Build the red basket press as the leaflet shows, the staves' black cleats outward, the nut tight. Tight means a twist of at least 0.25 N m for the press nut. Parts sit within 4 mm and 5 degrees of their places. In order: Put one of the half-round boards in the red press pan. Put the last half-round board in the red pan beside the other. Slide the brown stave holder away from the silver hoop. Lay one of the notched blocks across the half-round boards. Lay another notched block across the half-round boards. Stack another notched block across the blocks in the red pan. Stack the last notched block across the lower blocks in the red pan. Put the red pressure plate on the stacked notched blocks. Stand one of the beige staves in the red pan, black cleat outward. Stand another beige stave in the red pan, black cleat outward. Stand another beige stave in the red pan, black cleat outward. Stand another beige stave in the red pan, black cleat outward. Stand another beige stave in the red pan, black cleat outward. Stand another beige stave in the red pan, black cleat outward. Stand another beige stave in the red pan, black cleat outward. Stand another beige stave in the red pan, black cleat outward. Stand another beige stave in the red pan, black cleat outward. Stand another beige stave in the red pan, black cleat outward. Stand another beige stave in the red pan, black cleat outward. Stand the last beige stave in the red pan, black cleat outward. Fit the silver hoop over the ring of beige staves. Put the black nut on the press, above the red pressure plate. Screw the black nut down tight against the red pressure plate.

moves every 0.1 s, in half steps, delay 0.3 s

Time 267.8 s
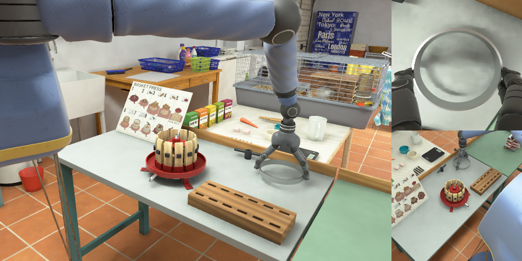C520 R591643534500600501594500465152t500400671i515601671m485601671e547498451

R390430508
R391432506
R388430508
R390432508
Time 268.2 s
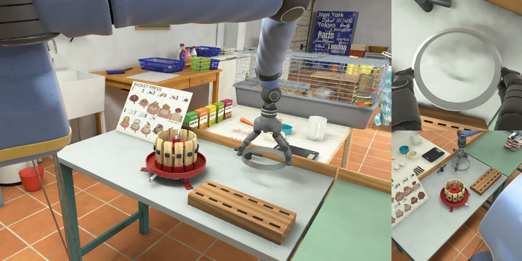C520 R571629535501600501594499465152t500400671i515601671m485600671e549484444

R390432508
R388434508
R385440508500498502500
R382454509t500534511i500472510m500471510
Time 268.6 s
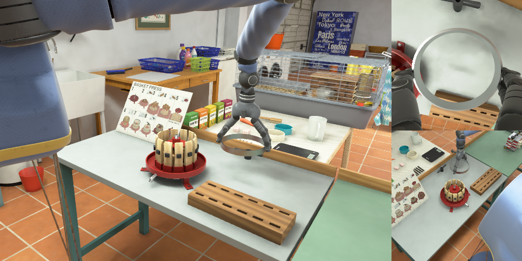C520 R548615536501600501594499465152t500400671i515601671m485600671e549474441

R378468509
R374478510
R374482509e481494544
R374486509e478496550
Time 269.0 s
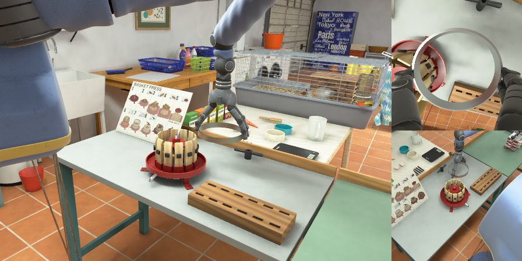C520 R524604537501600502594500466152t500400671i515601671m485600671e547467442

R378488509500498502500e478500550
R397496507e483506542
R419504505
R449510503
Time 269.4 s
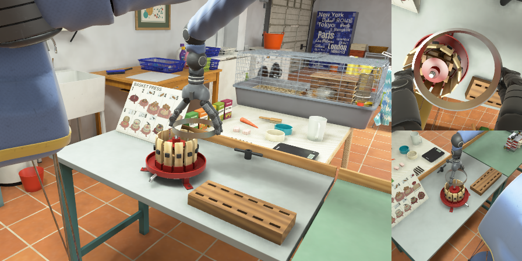C520 R498602539501600501594500466152t500400671i515601671m485600671e543464451

R474508501
R492502501
R496498500
hold
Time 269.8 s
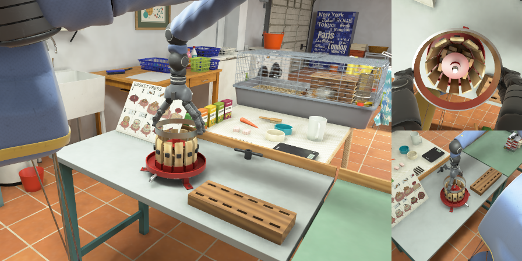C520 R484603540500600501594500466152t500400671i515601671m485600671e539466460

hold
Rt500533511i500471510m500470511
hold
hold
hold
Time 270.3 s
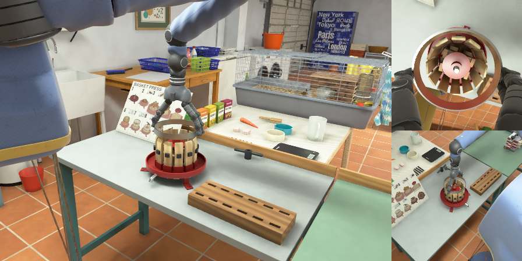C520 R483604539500600501594501466152t500400671i515601671m485600671e539467460

R496504502
R496512502498500500500
R496516502
R496516502
